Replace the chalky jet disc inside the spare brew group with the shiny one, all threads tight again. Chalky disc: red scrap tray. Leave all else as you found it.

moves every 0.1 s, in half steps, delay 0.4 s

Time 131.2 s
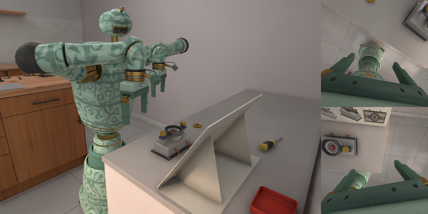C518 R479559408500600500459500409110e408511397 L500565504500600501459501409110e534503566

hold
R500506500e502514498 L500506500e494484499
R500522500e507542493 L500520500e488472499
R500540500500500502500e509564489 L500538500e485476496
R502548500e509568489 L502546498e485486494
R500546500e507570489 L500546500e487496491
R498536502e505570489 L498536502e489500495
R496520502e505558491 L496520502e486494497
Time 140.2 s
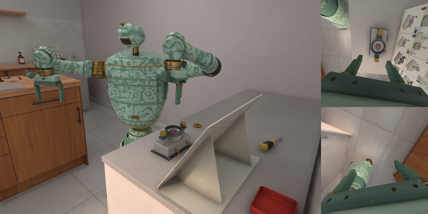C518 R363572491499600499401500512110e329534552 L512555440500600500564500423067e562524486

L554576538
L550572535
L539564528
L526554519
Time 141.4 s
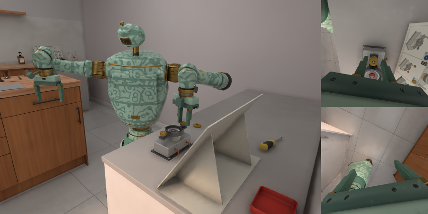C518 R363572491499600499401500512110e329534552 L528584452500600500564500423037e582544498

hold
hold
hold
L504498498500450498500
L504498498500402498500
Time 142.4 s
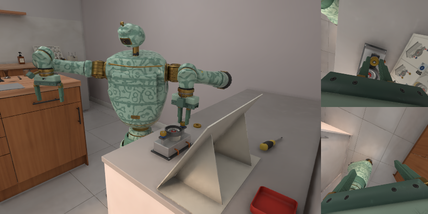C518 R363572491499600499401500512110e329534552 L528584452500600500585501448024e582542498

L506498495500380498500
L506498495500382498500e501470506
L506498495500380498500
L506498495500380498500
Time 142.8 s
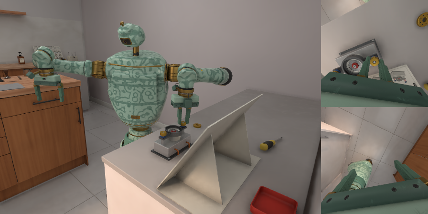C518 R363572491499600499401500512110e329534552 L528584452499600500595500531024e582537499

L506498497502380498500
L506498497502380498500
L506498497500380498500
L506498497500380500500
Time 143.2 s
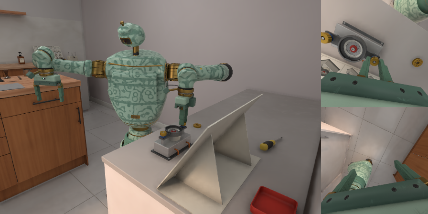C518 R363571491499600499401500512110e329534552 L528584452499600500538500593024e582532500

L506498497500380500500
L506496497500382500500
L506496497500380500500e492468505
L506496497500380500500
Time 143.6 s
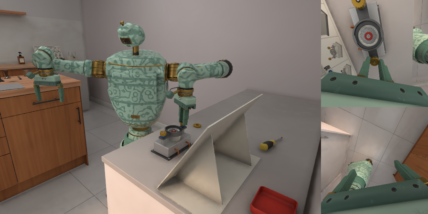C518 R363572491499600499401500512110e329534552 L528584452500600500454500589024e581528500

L506496497500382500500
L506496497500382500500
L504496498500380500500e496486502
L504496498498380500500
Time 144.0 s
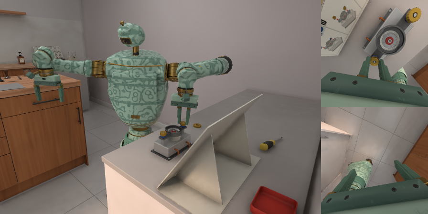C518 R363572491499600499401500512110e329534552 L528584452500600500402500522024e580523501

L504496498498388500500
L504496498498430498500
L504496498500472498500
hold
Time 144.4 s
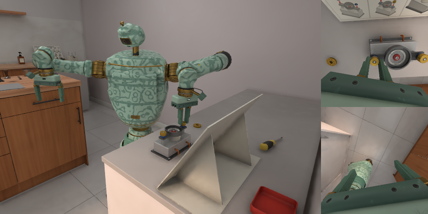C518 R363572491499600499401500512110e329534552 L528584452500600501420500440024e579518501

hold
L502496498498500500510
L502496500498508500500
L500498502500550498500
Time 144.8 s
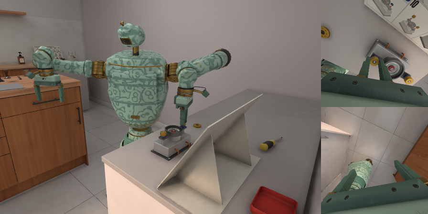C518 R363572491499600499401500512110e329534552 L528584452500600501461501408024e578515502

L500500502500594498500
L500500502500616500500
L500500502500620500500
L500500500500620500500
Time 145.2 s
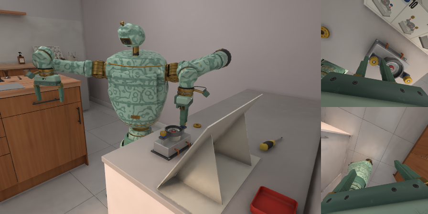C518 R363572491499600499401500512110e329534552 L528584452500600500460500409034e578515502

L500500500500622500500
L500500502500620498500
L500500502500620498500
L500500502500622500500
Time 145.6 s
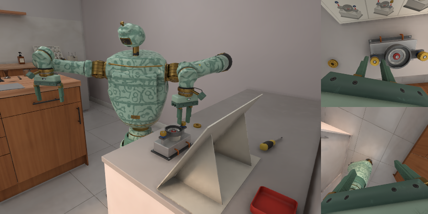C518 R363572491499600499401500512110e329534552 L528584452500600500407500463034e580521501

L500500500500622500500e504516500
L502500500500622500500
L500498500500620500500
L500500502500620500500
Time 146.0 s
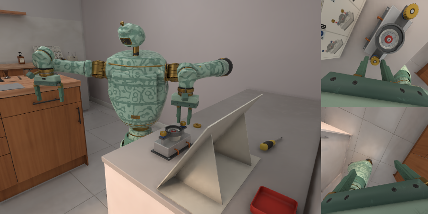C518 R363572491499600499401500512110e329534552 L528584452500600500413500549034e581527500

L500500502498620500500
L500500502498620500500
L500500500498620500500
L500500500500622500500
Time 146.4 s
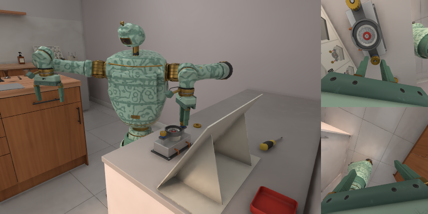C518 R363572491499600499401500512110e329534552 L528584452500600501485499599034e582531500

L500500502500624500500
L500498502498622500500
L500500500498622500500
L500500500498620500500
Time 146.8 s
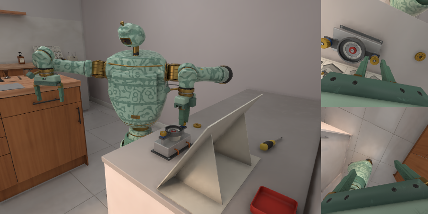C518 R363572491499600499401500512110e329534552 L528584452500600500567500574034e582536499

L500500500498622500500e498518498
L500500502500622500500
L500498502500622500500
L500500502500622500500
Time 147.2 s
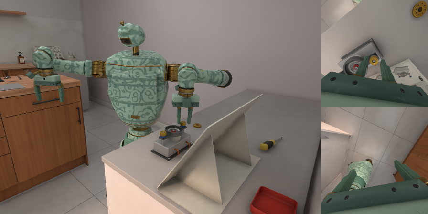C518 R363572491499600499401500512110e329534552 L528584452500600500600500494034e582541498

L502500500498614500500
L502500500498572500500
L500500502500526500466
hold
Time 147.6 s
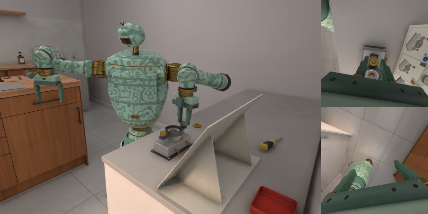C518 R363572491499600499401500512110e329534552 L528584452500600500557500418034e581546497

hold
L500498498
L500498498500490500500
L500498498500448500500
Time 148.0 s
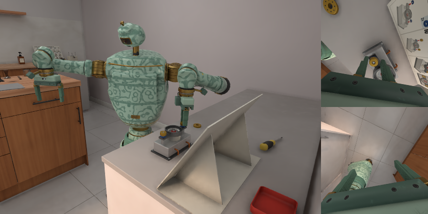C518 R363572491499600499401500512110e329534552 L528584452500600500505500400025e580549497

L500498498500404500500
L500498498500382500500
L500498498500378500500
L502498496500374500500
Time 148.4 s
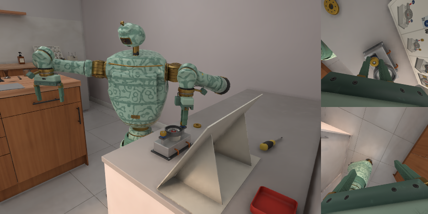C518 R363572491499600499401500512110e329534552 L528584452500600500508500400024e580549497

L502496496502374500500
L501496494500376500500
L501496494500376500500
L503496494498376498500
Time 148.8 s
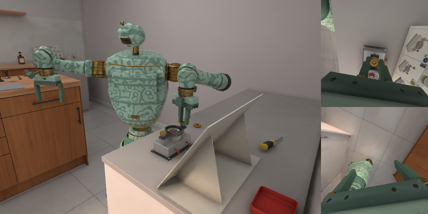C518 R363572491499600499401500512110e329534552 L528584452500600500575500434024e581544498

L505496493498376498500
L505496493500376498500
L506496495500376498500
L508496495500376498500
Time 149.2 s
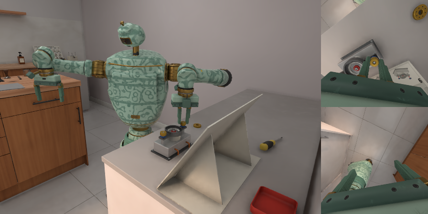C518 R363572491499600499401500512110e329534552 L528584453500600501598500518024e582539498

L508496497500376498500
L508496497500376498500
L508496499502374498500
L508496499502374498500e496470502
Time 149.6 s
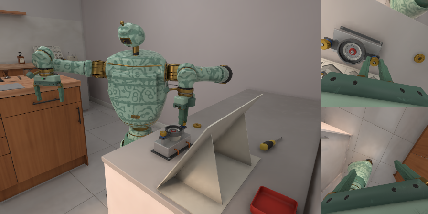C518 R363572491499600499401500512110e329534552 L527584452499600501548500588024e582535499

L508496501502376498500e496466504
L506496501502376500500
L506496503502376500500
L504496504502376500500
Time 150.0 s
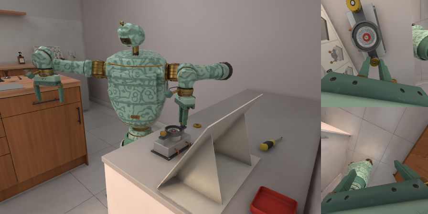C518 R363572491500600499401500512110e329534552 L527584452499600500461500592024e582531500

L504494504502376502500
L504494504502378502500
L502494504500374502500
L502494504500374502500
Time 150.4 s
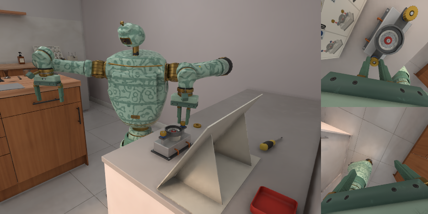C518 R363572490499600499401500512110e329534552 L528584452500600499404500527024e581525500

L500494504500384502500e491466507
L500494502500426500500
L500494502500472500500
hold
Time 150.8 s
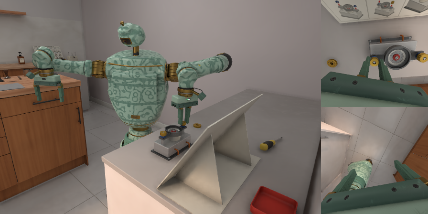C518 R363572490499600499401500512110e329534552 L528584452500600500419500441024e580520501

hold
hold
L498494502500500500510
L500494502
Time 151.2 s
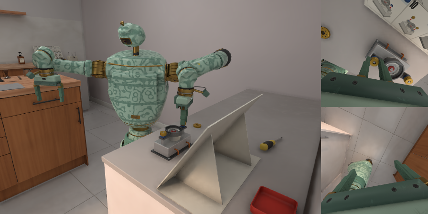C518 R364572490499600499401499512110e329534552 L528584452500600500461500408024e578515502

hold
hold
L502502502500508500500
L500500502500550500500
L500500502500594500500
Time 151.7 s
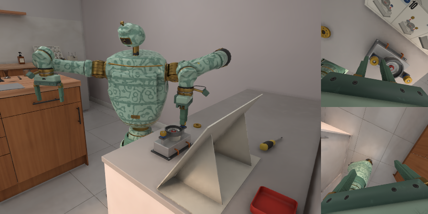C518 R363572491499600499401500512110e329534552 L528583452500600500462500408034e578515502

L500500500500616500500
L500500500500622500500
L500500500500620500500
L500500502500620500500
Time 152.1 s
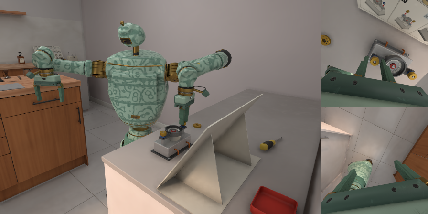C518 R363572491499600499401500512110e329534552 L528583452500600500440500420034e579516502

L500500502500622500500
L500500502500620500500
L500498500500620498500
L500498500500622498500e502514498
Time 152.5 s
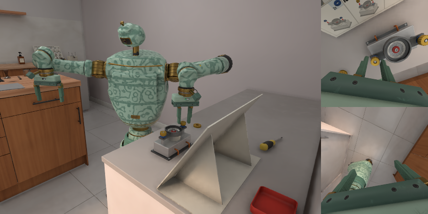C518 R363572491499600499401500512110e329534552 L528584452500600500400500496034e581522501

L500500500500622500500
L500500502500620500500
L500500502498620500500
L500500500498620500500
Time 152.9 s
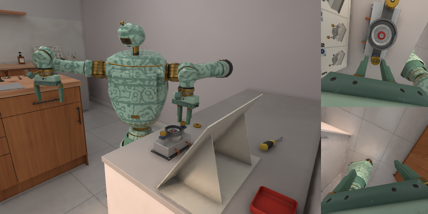C518 R363572491499600499401500512110e329534552 L528583452500600500435500576034e582528500

L500500500500620500500
L500500502500622500500
L500500502498620500500
L500500502498622500500
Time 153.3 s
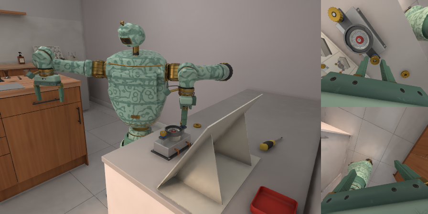C518 R363572491499600499401500512110e329534552 L528583452500600500518500598034e582532500

L500498500500620500500
L500500500500622500500
L500500500498622500500e498518496
L500500502498622500500
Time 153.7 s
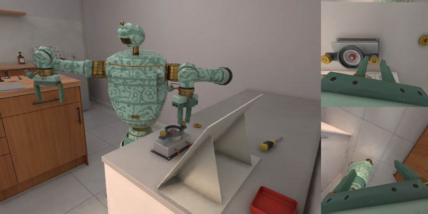C518 R363572491499600499401500512110e329534552 L528584452500600500588500548034e582537499

L500498502498620500500
L498500502500622500500
L500500500500620500500
L500500500500612500500
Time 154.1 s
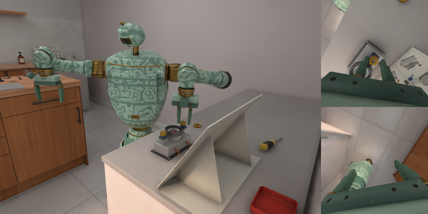C518 R363572491499600499401500512110e329534552 L528584452500600500592500461034e582542498

L500500500500570500500
L500500502500526500466
hold
hold
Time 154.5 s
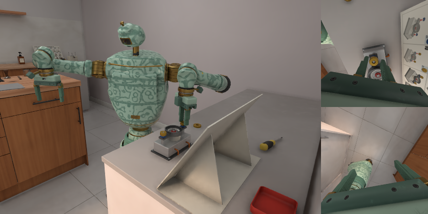C518 R363572491499600499401500512110e329534552 L528583452500600500527500404034e581547497

hold
L502498498498492500500
L502498498498450500500
L502498498500404500500
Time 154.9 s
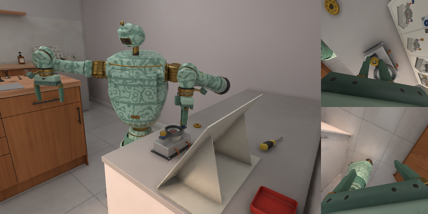C518 R363572491499600499401500512110e329534552 L528584452500600501506501400024e580549497

L502498498500380498500
L502498498500376498500
L502498498500376500500
L502498496500378500500
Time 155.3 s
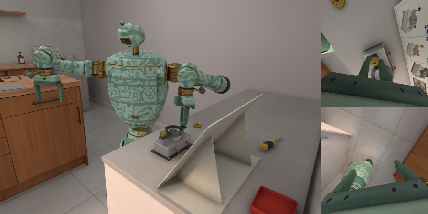C518 R363572491499600499401500512110e329534552 L528584452500600500529500404024e580548497

L504496496500378500500
L504496496500376500500
L504496496500376498500
L506496495500374498500
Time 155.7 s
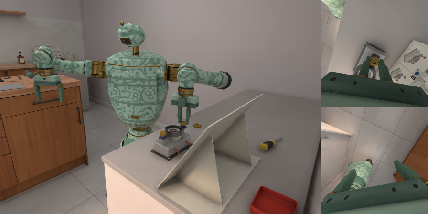C518 R363572491499600499401500512110e329534552 L528584452500600500593500463024e582543498

L506496495500374498500
L506496497500376498500
L506496497500376498500
L506496497500376498500
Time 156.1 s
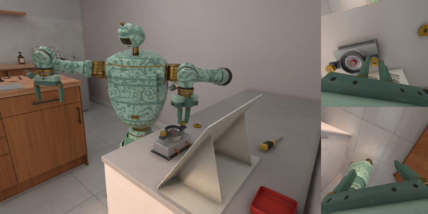C518 R363572491499600499401500512110e329534552 L528584452500600501587500549024e582538499

L508496499500376498500
L508496499502376498500
L506496499502376498500e496466504
L506496501502376498500
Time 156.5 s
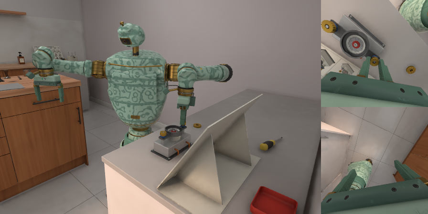C518 R363572491499600499401500512110e329534552 L527584452499600500516500599024e582534499

L506496501502374500500
L506496501502378500500
L506494501500376500500
L506494503500376500500
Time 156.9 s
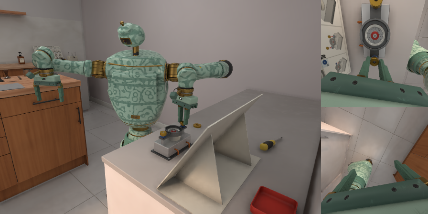C518 R363572491500600499401500512110e329534552 L528584452500600500433500574024e582529500

L504494504500376500500
L504494504500378500500
L504494502500378502500e488464505
L502494502500384502500
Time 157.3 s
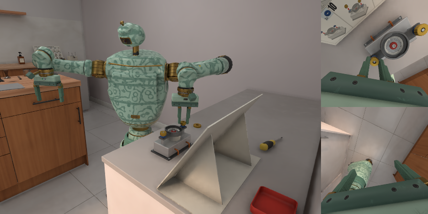C518 R363572490500600499401500512110e329534552 L528584452500600500400500493024e581523501

L502494502500426500500
L502494502500472500500
hold
hold
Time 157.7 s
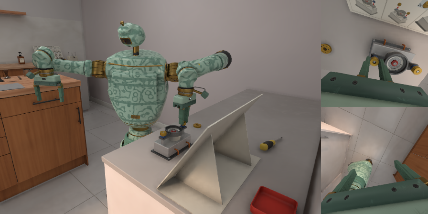C518 R363572491499600499401500512110e329534552 L528584452500600500442500418024e579517502

L500498502
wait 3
L500498502500500500510
L500496502
hold
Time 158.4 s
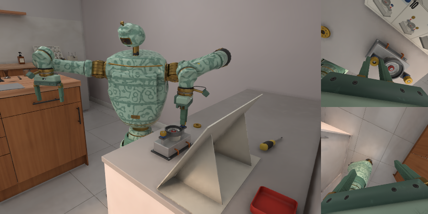C518 R363572491499600499401500512110e329534552 L528584452500600500462500408024e578515502

L500496500
L500498500500518500500
L500498500500564500500
L502500502500604500500
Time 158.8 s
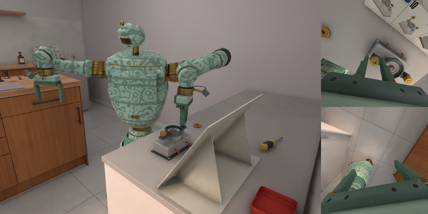C518 R363572491499600499401500512110e329534552 L528583452500600500461500408034e578515502

L502500502500618500500
L500500502500620500500
L500500500500622500500
L500500500500622500500
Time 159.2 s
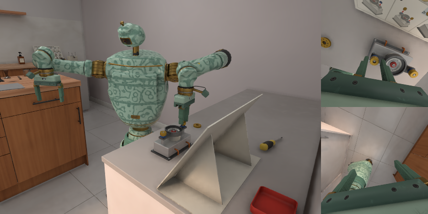C518 R363572491499600499401500512110e329534552 L528583452500600500435500424034e579516502

L500500500498622498500
L500500502498622498500
L500500502500622500500e502520496
L500500500500620500500
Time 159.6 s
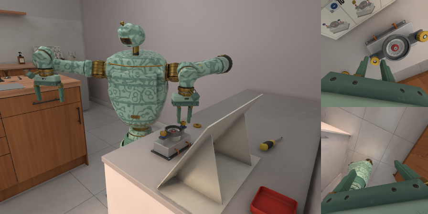C518 R363572491499600499401500512110e329534552 L528583452500600501400500503034e581522501

L500498500500622500500
L500498502500622500500
L500500502500622500500
L500500500498620500500
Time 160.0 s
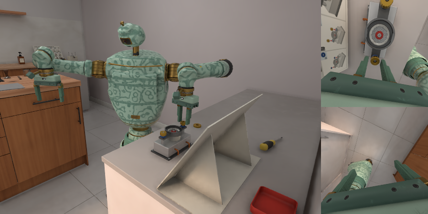C518 R363572491499600499401500512110e329534552 L528583452500600500440500580034e582528500

L500500500498622500500
L500500502498622498500e500516498
L500500502500620498500
L500498500500622500500
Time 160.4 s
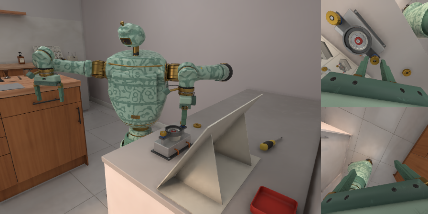C518 R363572491499600499401500512110e329534552 L528583452500600500525500597034e582533499

L500500500500622500500
L500500500498622500500
L500500502498622500500
L500500502500620500500
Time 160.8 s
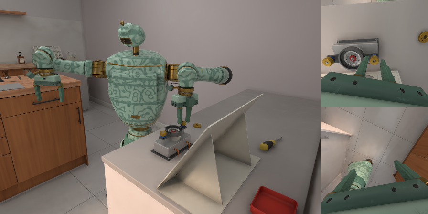C518 R363572491499600499401500512110e329534552 L528583452501600500591499542034e582537499

L500500500500622500500
L500500500500622500500
L500500502500620500500
L500500502500602500500
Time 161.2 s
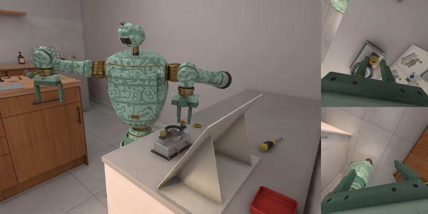C518 R363572491499600499401500512110e329534552 L528583452500600500589500454034e581542498

L500500500500556500500
L500500500500518500466
hold
hold
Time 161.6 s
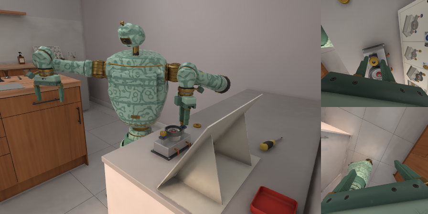C518 R363572491499600499401500512110e329534552 L528583452500600500522500402034e580548497

hold
L502498498498480500500
L502498498500434500500
L502498498500396500500
